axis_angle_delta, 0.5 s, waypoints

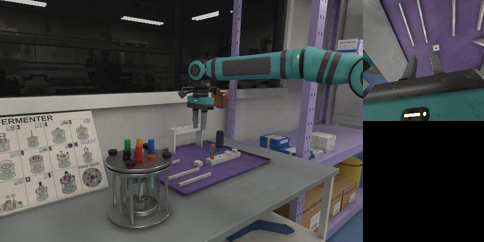R 748 166 1004, 0 1 -100, 100 2 0, 33. Base. Camera 18 842 1212, 77 -61 -19, -62 -78 2

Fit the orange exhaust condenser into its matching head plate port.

position: 3.9 -12.4 -6.1; rotation: -0.75 -0.02 0.66 0.9; gripper: 3.7
base: 0.0 0.0 0.0
